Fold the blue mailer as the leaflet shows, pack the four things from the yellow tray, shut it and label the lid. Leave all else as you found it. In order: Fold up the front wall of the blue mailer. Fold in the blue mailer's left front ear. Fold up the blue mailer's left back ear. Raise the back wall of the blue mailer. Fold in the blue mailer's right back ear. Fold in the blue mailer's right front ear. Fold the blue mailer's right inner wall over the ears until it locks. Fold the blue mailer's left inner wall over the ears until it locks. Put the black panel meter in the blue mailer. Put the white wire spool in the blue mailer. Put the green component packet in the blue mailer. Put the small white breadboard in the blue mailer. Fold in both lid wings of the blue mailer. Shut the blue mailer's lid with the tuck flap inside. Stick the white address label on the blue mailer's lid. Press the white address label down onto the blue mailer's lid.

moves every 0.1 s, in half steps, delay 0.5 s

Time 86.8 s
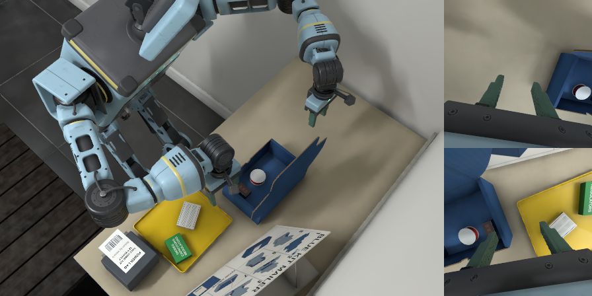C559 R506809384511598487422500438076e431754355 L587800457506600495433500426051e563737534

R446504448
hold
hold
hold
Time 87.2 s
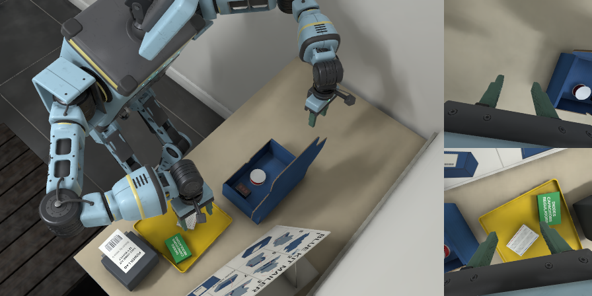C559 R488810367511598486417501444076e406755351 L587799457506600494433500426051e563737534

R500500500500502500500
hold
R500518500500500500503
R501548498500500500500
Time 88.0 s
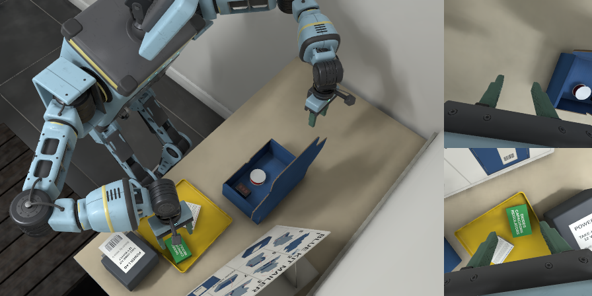C559 R479811358510598485415500447076e398756352 L587799457506600494433500426051e563737534

R499532502500500500497
R500514500
R498502499500500500497
hold
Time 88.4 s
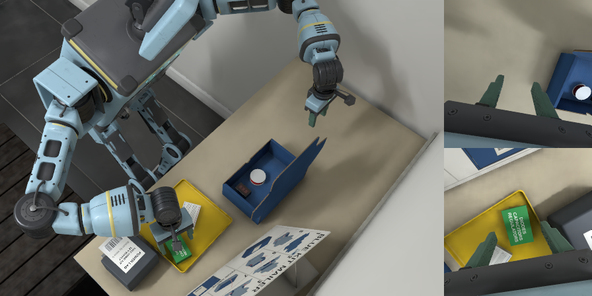C559 R479825357509599485415500447079e399760352 L587800457506600495433500426051e563737534

R500500500500500500497
hold
R500500500500500500497
hold
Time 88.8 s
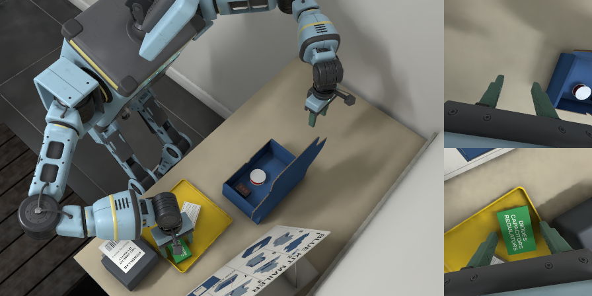C559 R479830357509598485415500447073e399761352 L587799457506600494433500426051e563737534

R500500500500500500497
hold
R500500500500500500497
hold
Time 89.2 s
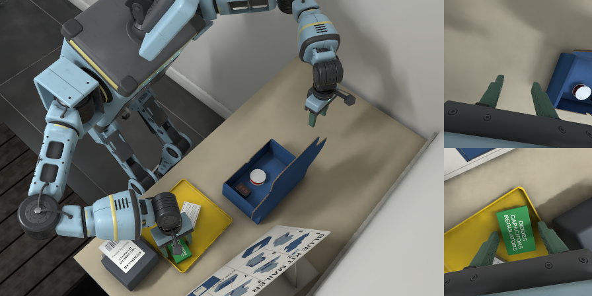C559 R479830357509598485415500447067e399761352 L587799457506600494433500426051e563737534

R500500500500500500497
hold
R500500500500500500497
hold
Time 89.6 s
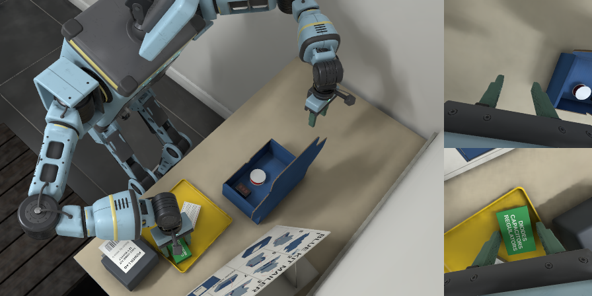C559 R479830357509598485415500447061e399761352 L587799457506600494433500426051e563737534

R500500500500500500497
hold
R500500500500500500497
hold
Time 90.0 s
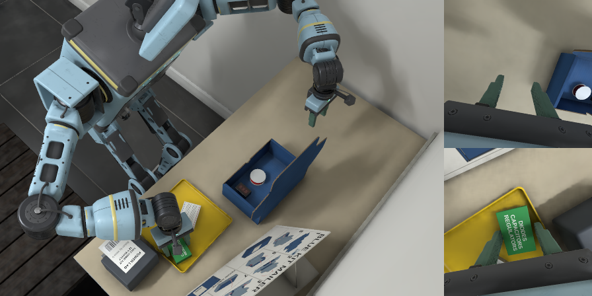C559 R479830357509598485415500447055e399761352 L587799457506600494433500426051e563737534

hold
hold
hold
hold
R500448500
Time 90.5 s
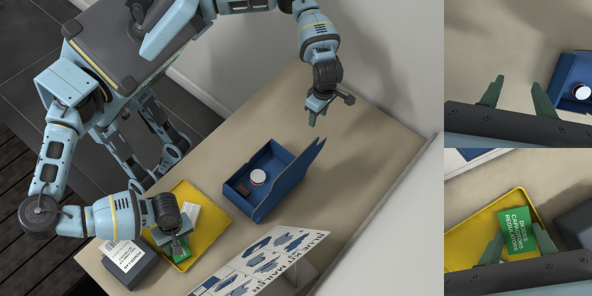C559 R479830357509598485415500447051e399761352 L587799457506600494433500426051e563737534

R503398503
R520384515
R540404533500496500500e547466497
R566442553500492500500e575472498
R588478569500492500500e601482503
R597498576500492500500
R597502576500490500500
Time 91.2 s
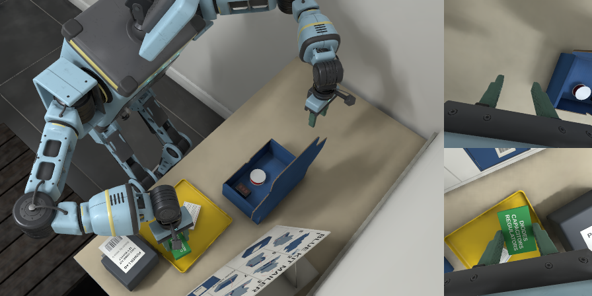C559 R480814359510598485415500447051e399756352 L587799457506600494433500426051e563737534

R596500578500490500500
R596498578500490500500
R596498578500490500500
R597500576501490498500
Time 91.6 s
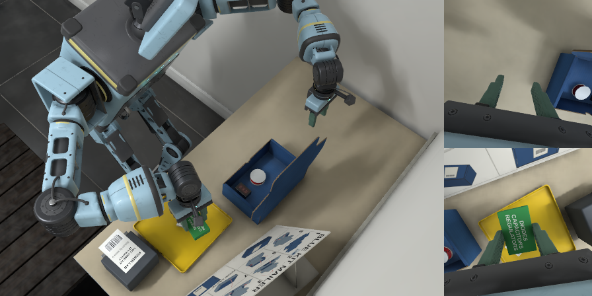C559 R497806372510598486418500443051e419752353 L587799457506600494433500426051e563737534

R597500576501490498500e598494559
R596500578500490500500
R596498578500490500500
R595498575501492498500
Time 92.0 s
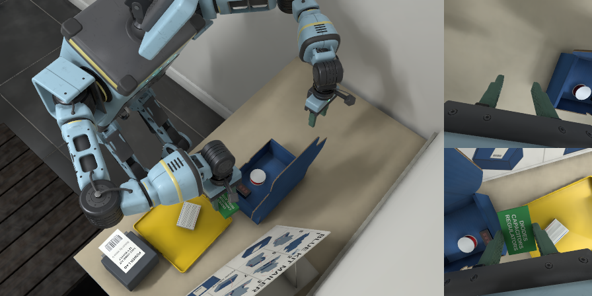C559 R521806391511599487423500436051e444753360 L587799457506600494433500426051e563737534

R595502575501492498500
R592508572501490498500
R570534556
R543566534499496497500
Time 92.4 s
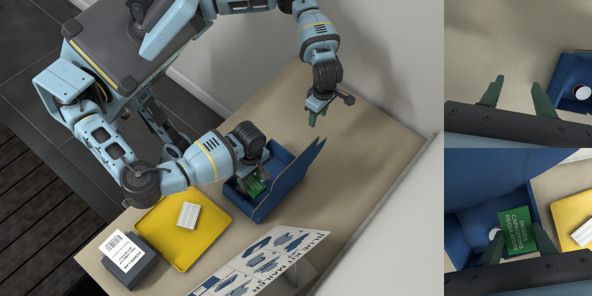C559 R539806406511599487427499431051e465752375 L587799457506600494433500426051e563737534

R521586513
R506588500
R499574497
R498554499
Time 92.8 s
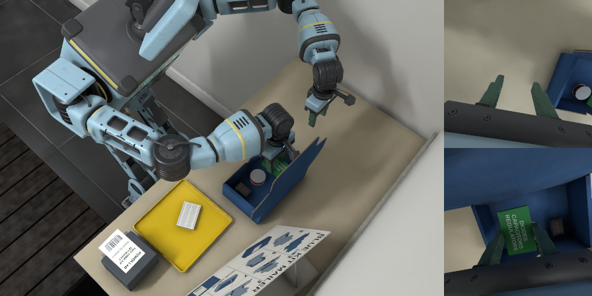C559 R558811422512599489432500427051e480754395 L588799457506600494433500426051e563737534

R500528500
hold
hold
R498500499499500502509
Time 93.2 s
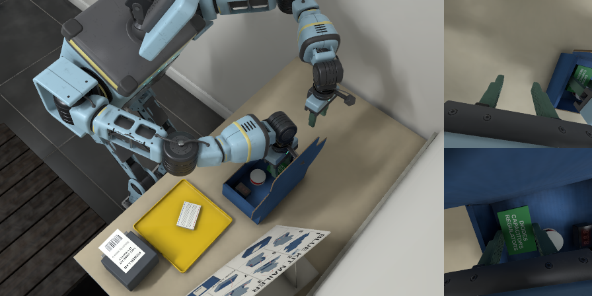C559 R560828422513598488432500427051e482764400 L587799457506600494433500426051e563737534

hold
R500500500
hold
R500492500
R500450500
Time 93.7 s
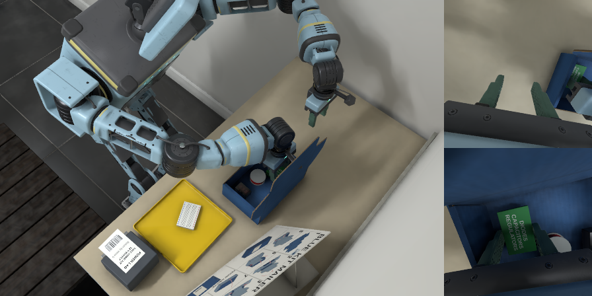C559 R560830422513598488432500426051e482765400 L587799457506600494433500426051e563737534

R499406497501500498540
R484388490501496498540
R462404483500492500534
R432446464500488500500
